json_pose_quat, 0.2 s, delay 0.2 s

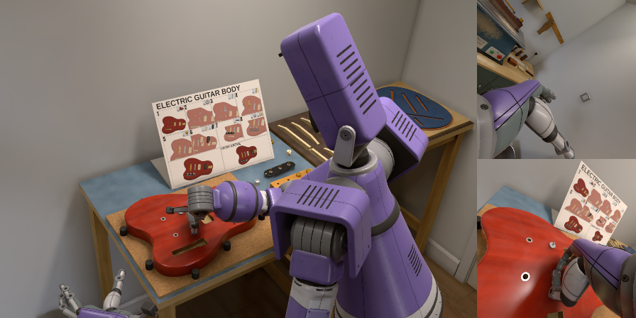R 493 -49 54, 0 0 -100, 56 -83 0, 6, tips 17 32 106, 18 61 108, 7 45 63, -10 43 56. L 430 432 309, 72 -70 0, -69 -71 12, 96, tips 15 12 123, 21 -106 124, 4 -106 125, -13 -107 122. Base. Camera -164 978 1181, 37 -73 -58, -88 -48 5
{"right": {"position": [0.493, -0.049, 0.054], "rotation": [0.001, -0.957, -0.290, -0.001], "gripper": 0.006, "thumb": [0.017, 0.032, 0.106], "index": [0.018, 0.061, 0.108], "middle": [0.007, 0.045, 0.063], "ring": [-0.010, 0.043, 0.056]}, "left": {"position": [0.430, 0.432, 0.309], "rotation": [0.306, 0.669, -0.224, 0.640], "gripper": 0.096, "thumb": [0.015, 0.012, 0.123], "index": [0.021, -0.106, 0.124], "middle": [0.004, -0.106, 0.125], "ring": [-0.013, -0.107, 0.122]}, "base": [0.000, 0.000, 0.000]}

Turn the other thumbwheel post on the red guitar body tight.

{"right": {"position": [0.494, -0.049, 0.054], "rotation": [0.000, -0.947, -0.321, -0.001], "gripper": 0.007, "thumb": [0.017, 0.031, 0.106], "index": [0.018, 0.062, 0.108], "ring": [-0.010, 0.042, 0.056]}}
